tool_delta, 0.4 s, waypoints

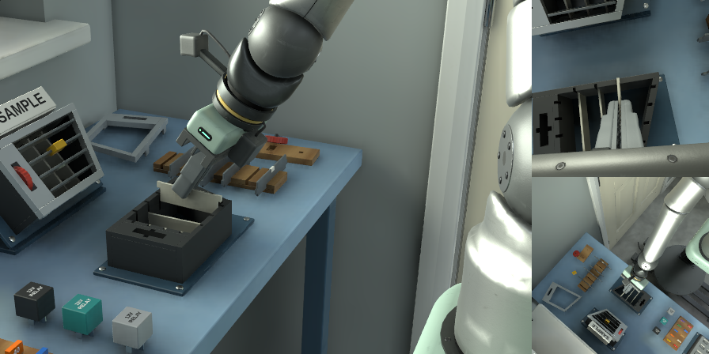R -85 418 914, -49 84 21, 45 4 89, 2. Base. Camera 487, 1 41 91, 100 -2 0

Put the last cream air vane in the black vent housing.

R496500507505500493498 B500500500
